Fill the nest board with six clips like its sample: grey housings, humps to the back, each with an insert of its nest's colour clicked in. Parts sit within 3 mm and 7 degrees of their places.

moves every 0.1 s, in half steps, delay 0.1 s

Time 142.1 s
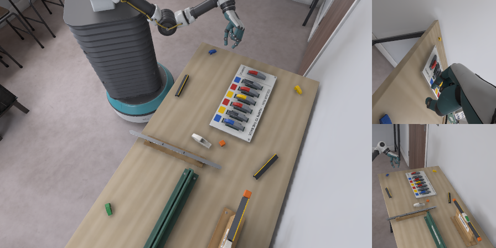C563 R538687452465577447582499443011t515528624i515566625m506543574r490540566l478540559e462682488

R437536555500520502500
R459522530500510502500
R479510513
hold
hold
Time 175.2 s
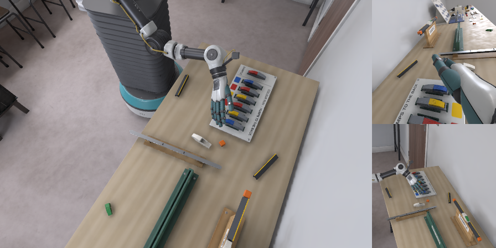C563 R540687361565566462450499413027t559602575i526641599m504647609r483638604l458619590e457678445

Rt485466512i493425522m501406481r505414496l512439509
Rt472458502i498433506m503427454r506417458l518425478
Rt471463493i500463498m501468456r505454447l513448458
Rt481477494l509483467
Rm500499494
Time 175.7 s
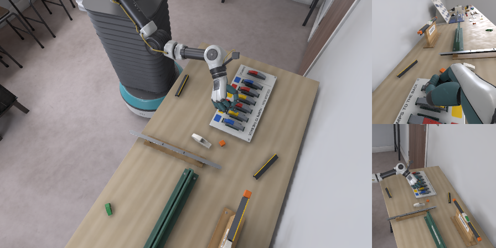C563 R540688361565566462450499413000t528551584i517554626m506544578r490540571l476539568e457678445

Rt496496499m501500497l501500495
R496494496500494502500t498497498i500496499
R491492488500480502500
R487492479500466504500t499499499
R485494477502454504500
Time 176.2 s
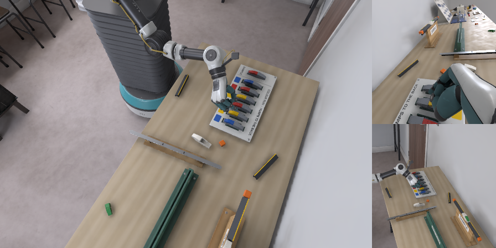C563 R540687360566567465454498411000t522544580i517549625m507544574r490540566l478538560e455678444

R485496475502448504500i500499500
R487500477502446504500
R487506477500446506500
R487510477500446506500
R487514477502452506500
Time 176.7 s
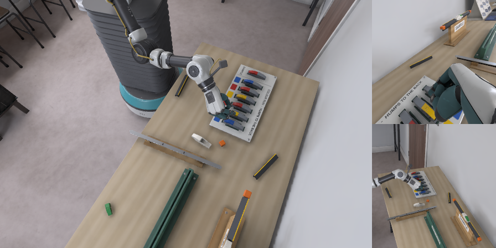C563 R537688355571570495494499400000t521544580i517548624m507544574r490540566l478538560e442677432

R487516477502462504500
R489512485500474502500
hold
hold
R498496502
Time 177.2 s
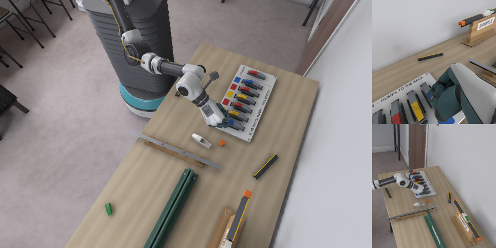C563 R534692351568572515522500402000t521544580i517548624m507544574r490540566l478538560e437672424

hold
hold
R498508504502500500500
R498518504
R498526504
R498524502
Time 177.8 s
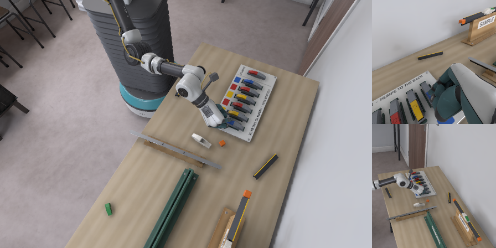C563 R534694351568572515522500402000t521544580i517548624m507544574r490540566l478538560e438672424

R498526502
R496532504i500502501
R498530504
Ri499506502
hold
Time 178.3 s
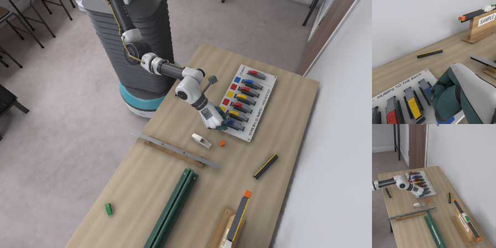C563 R534697351569571515522499402000t521543580i519539621m507544574r490540566l478538560e438673425

Ri498509504
Ri497513506
R498510508i497515506
R500490508i497516506
R502476508i496518506
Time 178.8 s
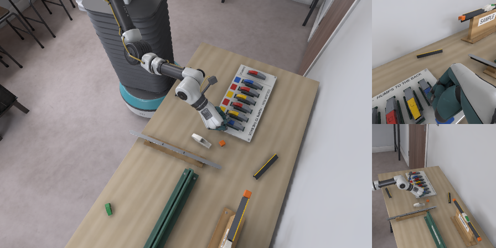C563 R534697351569571515522500402000t521543581i519539621m507544574r490540566l478538560e438673425

R509468512i497518505
R513472529
R521480551i500498499
R523494557i501493498
R518506545i501494498
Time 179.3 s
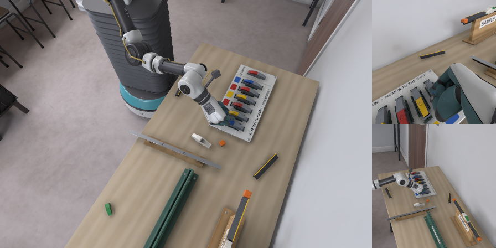C563 R537693356568572515522500402000t521544580i516554626m507544574r490540566l478538560e438674426

R511516525
R503524512
R500528504i500502501
R498528502i500502501
R498532504i500502501
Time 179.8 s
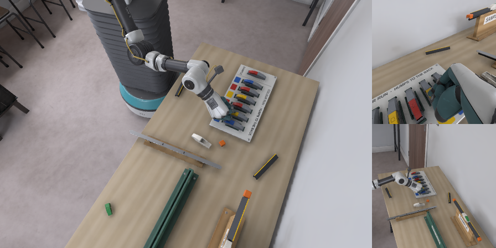C563 R540696361568571515522500402000t521543580i518544623m507544574r490540566l478538560e439677430

Ri499505502
R498526502
hold
Ri498508503
Ri498510504
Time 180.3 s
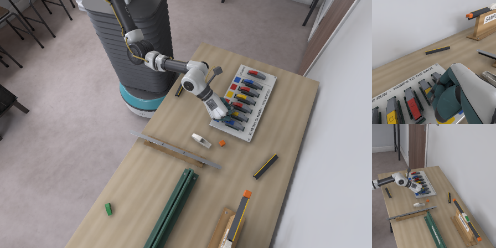C563 R539697361569571515522499402000t521543581i519540621m507544574r490540566l478538560e439677430

R498516504i497511504
R498498504i497512504
R500480508i497513505
R505470514i497514505
R513470525i497513503
R520478545i499500500
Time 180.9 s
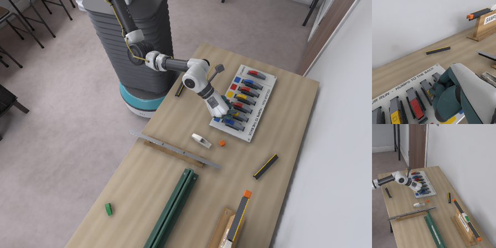C563 R540694363568572516522501402000t521544580i516553626m507544574r490540566l478538560e440677430

R523490555i501495499
R520504549i501495499
R512516531i501496499
R505524514
R500528504
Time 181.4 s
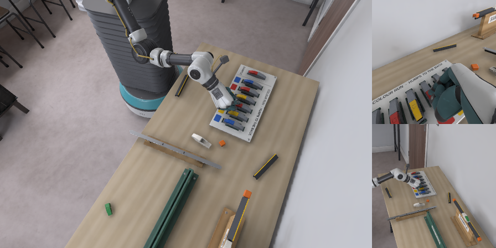C563 R545695372568572515522500402000t521544580i517548625m507544574r490540566l478538560e443680435

R498528502
R498532504i499503501
R498530502
Ri499506502
Ri498507503
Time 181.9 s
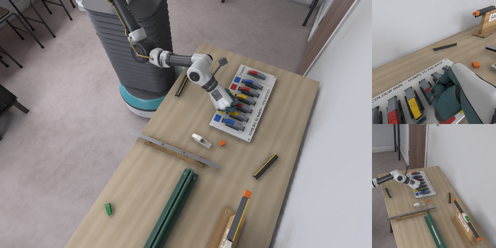C563 R545697372569571515522499402000t521543580i519540622m507544574r490540566l478538560e442681436

Ri498511504
R498524506i497514505
R498520506i497515506
R498502506i496517506
R500484506i496517506
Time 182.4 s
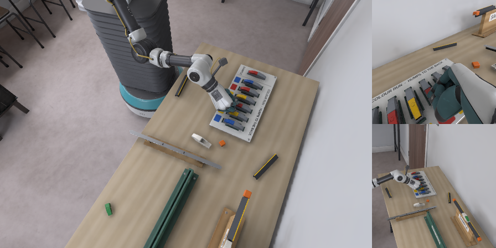C563 R545697372569571515522500402000t521544580i519540622m507544574r490540566l478538560e442681436

R504474508
R511470517i497513503
R518476539i499501500
R523484555i501495499
R521500551i501495499
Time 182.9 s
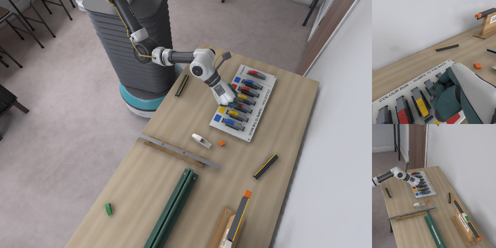C563 R547693376568572516522501402000t521544580i516553626m507544574r490540566l478538560e444681437

R514512533i501496499
R505522516
R500530506
R498528502
R498532502i499502501
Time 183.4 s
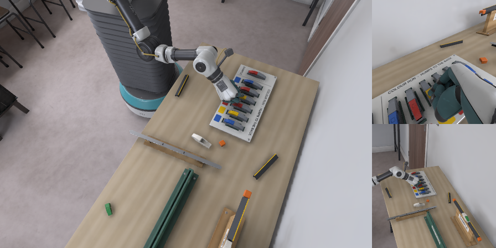C563 R550696382569571515522500402000t521544580i518543623m507544574r490540566l478538560e446684442

R498532504
Ri498508503
Ri498510504
R500526502i498511504
Ri497513504
R500514502i497514505
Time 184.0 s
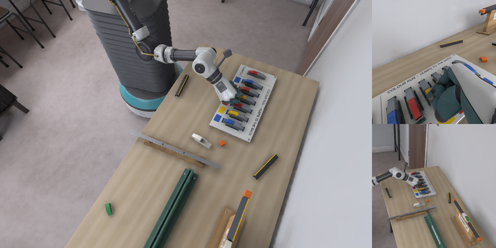C563 R550697382569571515522499402000t521543581i519540622m507544574r490540566l478538560e446684442

R500494504i497515505
R502480506i497516505
R507470514i497513504
R513472529i498509502
R521478551i500497499
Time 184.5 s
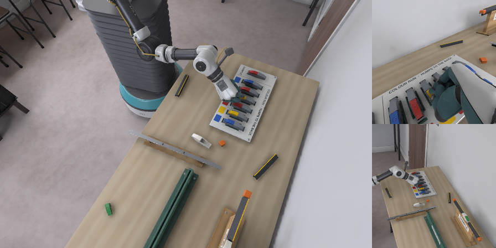C563 R550695383568572516522501402000t521544580i516554626m507544574r490540566l478538560e447683442

R523494555
R520506545
R511518525i501496499
R503524512i501496499
R498528504
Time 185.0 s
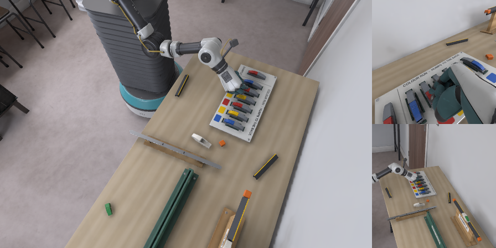C563 R555694392568572515522500402000t521544580i517551625m507544574r490540566l478538560e451685450

R496532502
R498536504
hold
hold
Ri499502501
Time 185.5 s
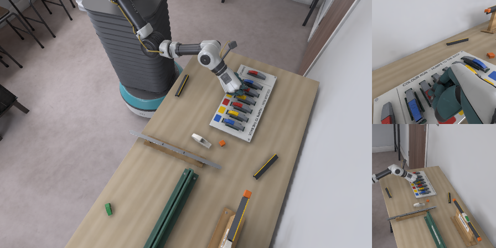C563 R556696392570570514522498402000t521544580i518546624m507544574r490540566l478538560e450685450

Ri499503501
R496528506i498504501
R496510506
R498492506
R501480512
R505472522i498504501
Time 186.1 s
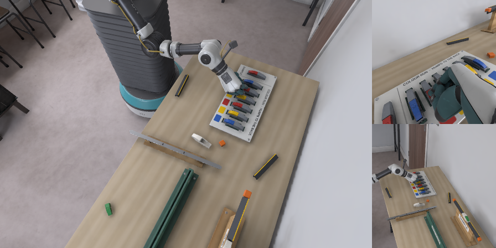C563 R556696392568572515522500402000t521544580i517546624m507544574r490540566l478538560e451685450

R514474541i499503501
R523484555i500502501
R523502551i500501500
R516512533
R507524516
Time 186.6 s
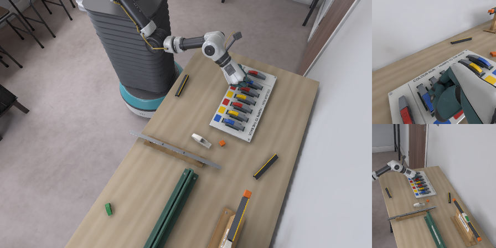C563 R560693401568572515522500402000t521544580i517548625m507544574r490540566l478538560e455685456

R500528506
R498528502
R498532504i499504502
R498530504i499505502
hold
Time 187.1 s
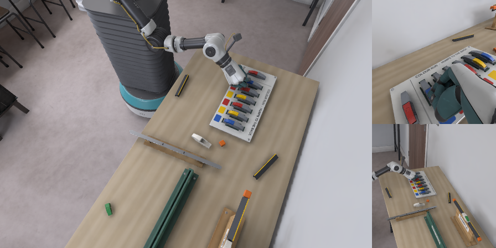C563 R561697403569571515522499402000t521544580i519540621m507544574r490540566l478538560e455686458

R498524502i498510504
Ri498512505
Ri497513505
R498510504i497515505
R500486504i497515505
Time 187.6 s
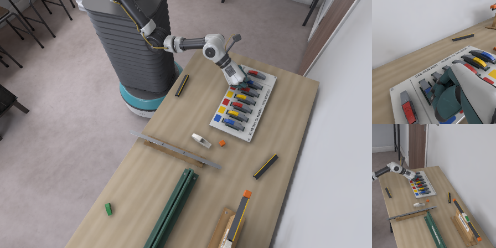C563 R561697402569571515522500402000t521544580i519539621m507544574r490540566l478538560e455686458

R483454511i497516506
R453418524i497516505
R420402542i499502501
R403410553i501493498
R397428557i501494498
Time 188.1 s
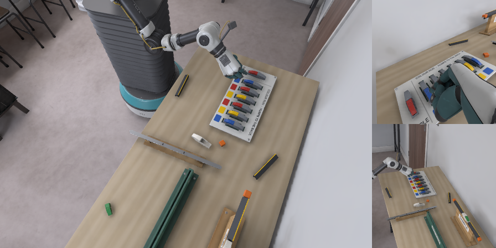C563 R551684408568572515521500402000t521544580i516554626m507544574r490540566l478538560e452688458

R395440557i501496499
R403452553i500498500
R420464544
R447478531
R473490517
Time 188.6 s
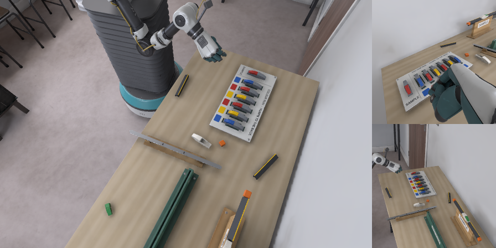C563 R529672419568572515521500402000t521544580i517548624m507544574r490540566l478538560e441695461

hold
R498498502
hold
hold
hold
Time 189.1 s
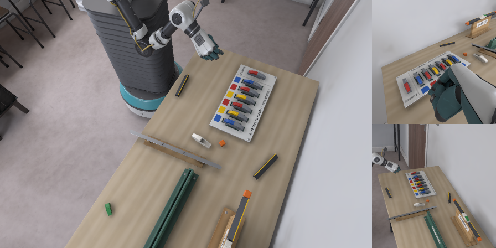C563 R528672420568572515522500402000t521544580i517548624m507544574r490540566l478538560e439696462

hold
hold
hold
hold
hold
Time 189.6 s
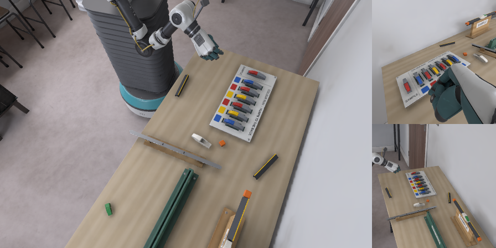C563 R528672420568572515522500402000t521544580i517548624m507544574r490540566l478538560e439696462

hold
hold
hold
hold
hold
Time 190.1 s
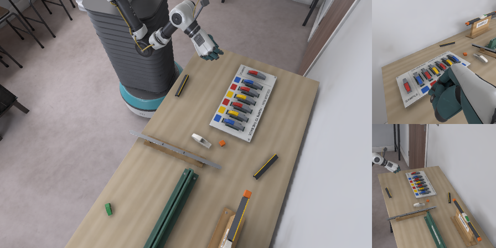C563 R528672420568572515522500402000t521544580i517548624m507544574r490540566l478538560e439696462

done
